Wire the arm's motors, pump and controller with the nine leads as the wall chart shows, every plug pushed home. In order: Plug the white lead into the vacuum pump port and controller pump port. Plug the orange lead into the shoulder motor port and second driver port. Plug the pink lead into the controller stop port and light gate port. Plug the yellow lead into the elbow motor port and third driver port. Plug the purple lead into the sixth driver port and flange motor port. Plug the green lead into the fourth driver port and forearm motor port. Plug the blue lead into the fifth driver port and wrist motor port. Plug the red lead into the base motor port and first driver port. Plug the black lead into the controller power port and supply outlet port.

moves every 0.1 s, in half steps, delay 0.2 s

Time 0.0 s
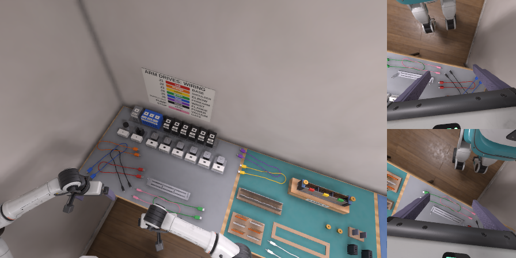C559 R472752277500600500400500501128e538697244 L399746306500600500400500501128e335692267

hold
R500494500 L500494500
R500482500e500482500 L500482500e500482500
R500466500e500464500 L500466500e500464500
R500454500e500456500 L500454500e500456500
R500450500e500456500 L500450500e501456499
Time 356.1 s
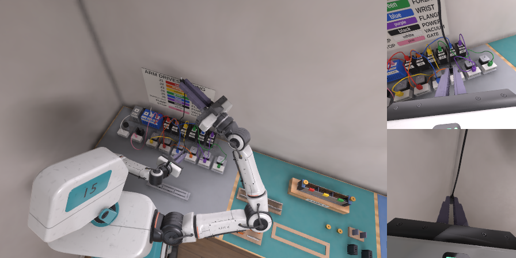C559 R493638377432479570428500430011e560702278 L493776372546557568583500444011e392745353

hold
hold
hold
hold
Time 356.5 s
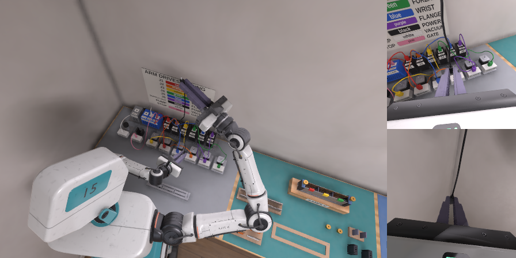C559 R493638377432479570428500430011e560702278 L493776372546557568583500444011e392745353

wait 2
R502500507505504491500 L492480509500498500500
R503502514512508478500 L484458520500496500500
R502504524520512464500 L473436535499492501500
R505504532527516451500e492474514 L463424548500488500500
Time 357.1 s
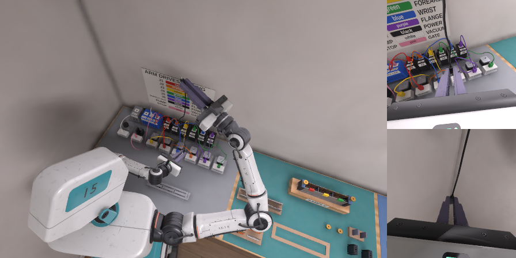C559 R494638379432481571427508432011e560701279 L491771374545557569584500445011e391743354

R508504538530518445500 L455434556500488500500
R508504538530518445500 L449452562503488500500
R508504541528516444500 L449468565503488500500
R508504541530514443500 L449478565501488499500
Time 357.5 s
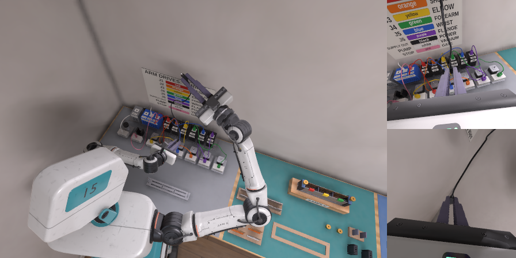C559 R495639386436492576431550448011e558695283 L482757386539557572588500453011e386736358

R510504539528512441500 L449488565501488499500
R509506537528510441500 L451492564503488500500
R508518535525508441500 L451496561501488501500
R508532535524506440500 L451498561501488501500
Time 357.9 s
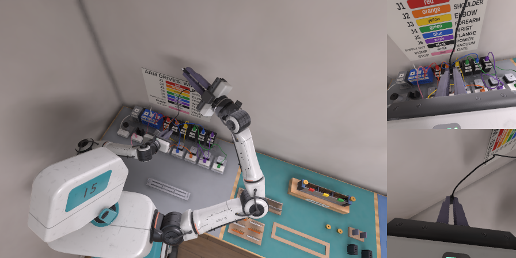C559 R497640396442504581463588470011e555690290 L470754402531556577592501462011e377734360

R508542535524504440500 L454498561503488500500
R509548534524502440500 L452498559501488499500
R508554532522500439500e497500509 L453500558501488499500
R507558534521498437500e496498510 L453500558503490500500
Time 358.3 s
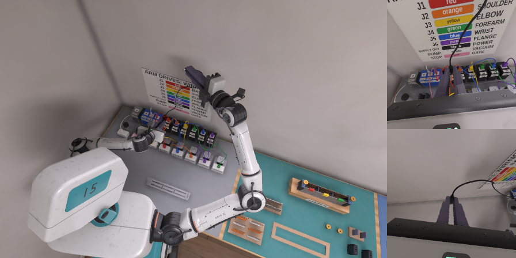C559 R499650404449515584507599487011e553690293 L459754415524555580596500470011e370734361

R507560534521496437500e497502511 L452500559503490500500
R509566534518496437500 L451502561503488500500e479506499
R511572535518494437500 L452504559504488498500
R511578535517492436500 L451508561504488498500
